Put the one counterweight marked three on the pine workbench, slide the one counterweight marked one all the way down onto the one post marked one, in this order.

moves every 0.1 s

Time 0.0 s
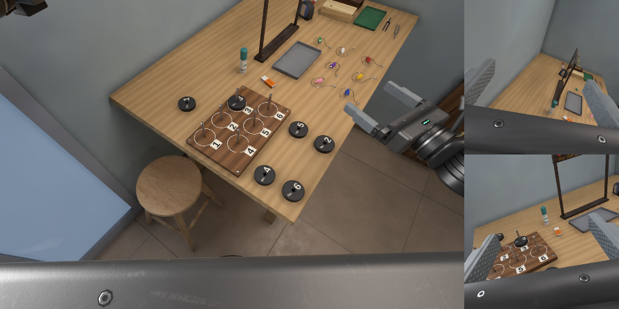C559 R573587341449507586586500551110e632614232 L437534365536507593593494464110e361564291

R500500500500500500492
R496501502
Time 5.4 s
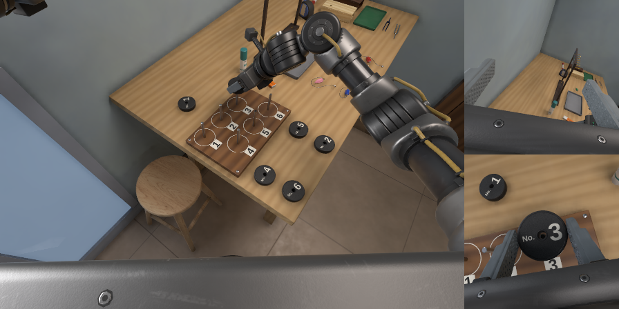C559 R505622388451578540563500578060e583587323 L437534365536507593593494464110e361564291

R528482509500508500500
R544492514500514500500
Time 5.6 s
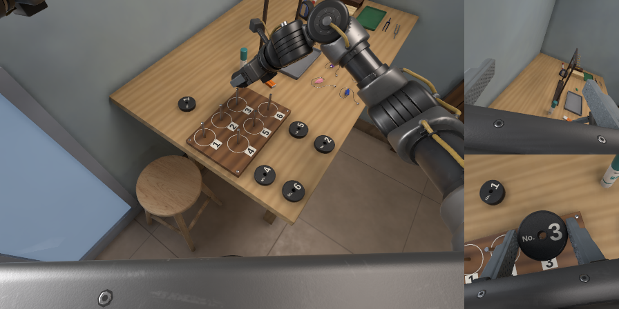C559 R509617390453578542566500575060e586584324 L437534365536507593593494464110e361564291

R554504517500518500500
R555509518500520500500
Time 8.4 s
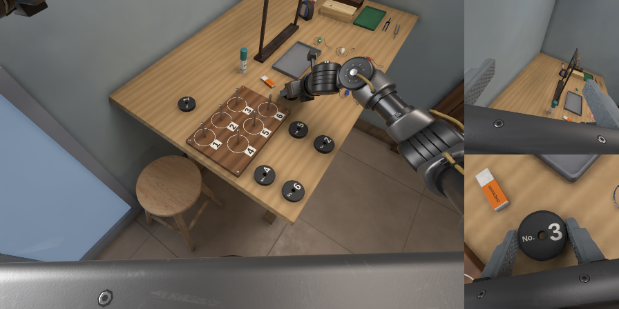C559 R553647404482578561596500528060e603596311 L437534365536507593593494464110e361564291

hold
R500500499500500500518
hold
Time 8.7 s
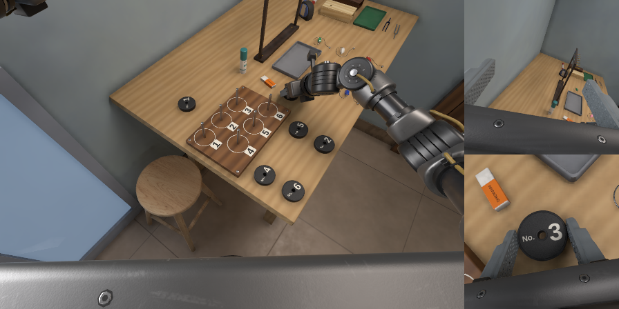C559 R553647404482578561596500528060e603596310 L437534365536507593593494464110e361564291

R500500500
hold
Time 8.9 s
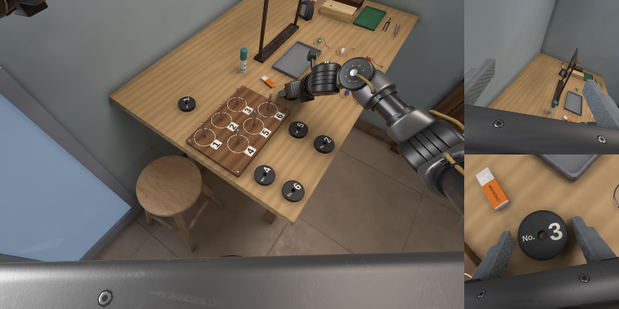C559 R553647404482578561596500528078e603596310 L437534365536507593593494464110e361564291

hold
hold
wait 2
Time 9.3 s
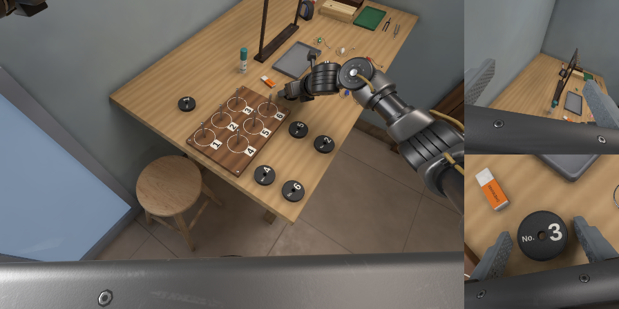C559 R553647404482578561596500528078e603596311 L437534365536507593593494464110e361564291

R500493499
R500484500
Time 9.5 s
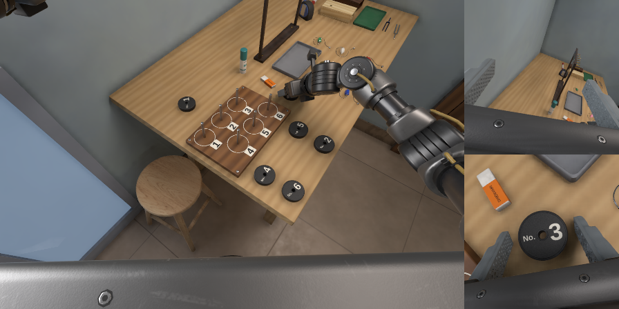C559 R553645404482578561596500528078e603596311 L437534365536507593593494464110e361564291

R500470500
R498460500
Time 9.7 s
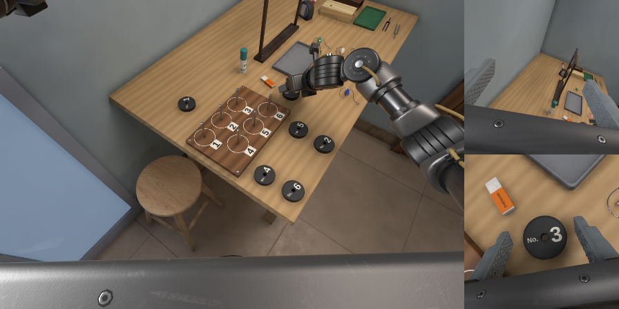C559 R553639404482577561596500528078e604594312 L437534365536507593593494464110e361564291

R488458498500499500500
R475462496499497500500
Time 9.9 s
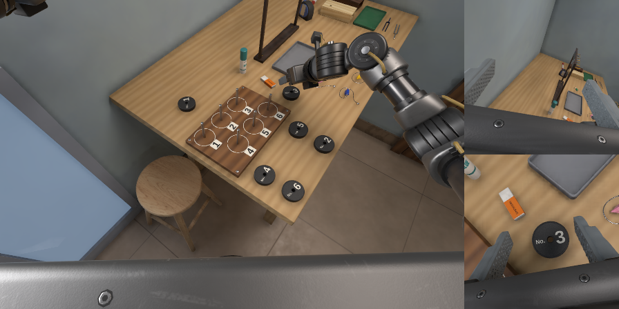C559 R550631404482577561596500529078e603591314 L437534365536507593593494464110e361564291

R460471494498495499500
R451478493498493499500
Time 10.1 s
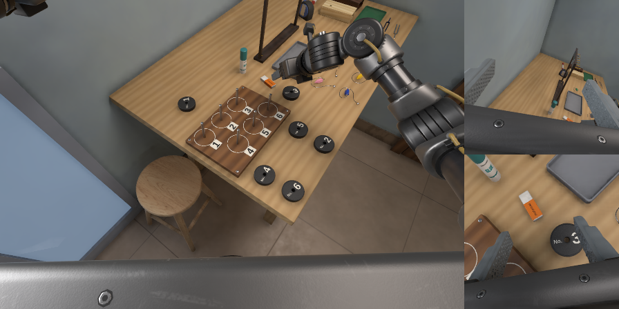C559 R542625403480578559595500532078e600588317 L437534365536507593593494464110e361564291

R444486492498492499500
R443491491498491499500
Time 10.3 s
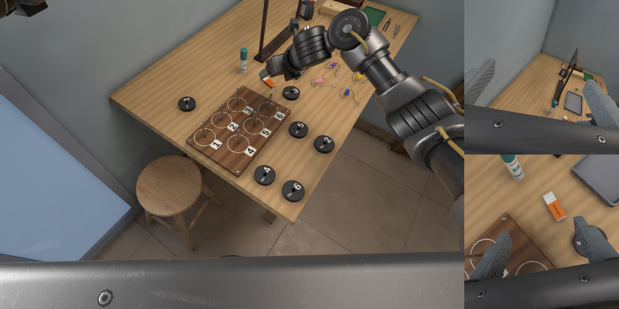C559 R531623401477579557593500538078e593586321 L437534365536507593593494464110e361564291

R442496491498491499500e461497512
R443498491498491500500
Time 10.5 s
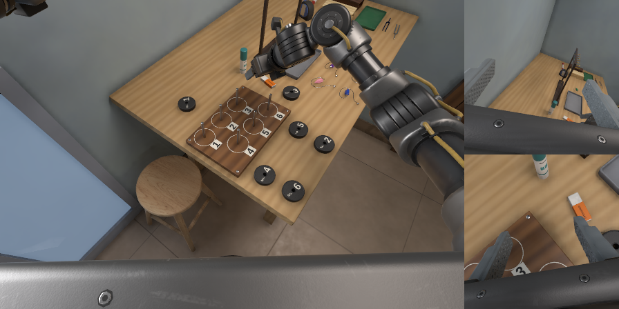C559 R520622399474580554590500543078e586585323 L437534365536507593593494464110e361564291

R443502491498492500500
R442503491499492499500
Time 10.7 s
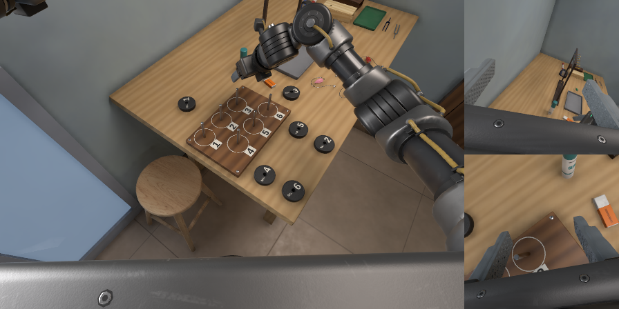C559 R509623398471581552588500548078e578584325 L437534365536507593593494464110e361564291

R442505491499492499500
R443506491499491499500
